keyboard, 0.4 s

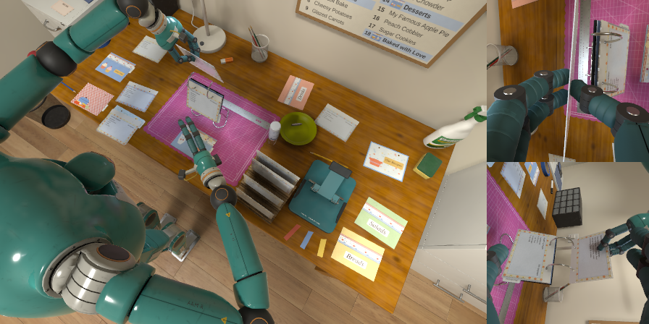R -177 665 329, -49 15 86, 3 -98 19, 119, tips 0 -69 146, 12 68 147, -12 68 147. L -177 616 607, 43 89 15, -52 38 -76, 0, tips 0 9 145, 12 -4 146, -12 -4 147. Base. Camera 948, -1 94 35, 100 1 0

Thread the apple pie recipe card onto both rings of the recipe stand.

L> r1 s10 k1
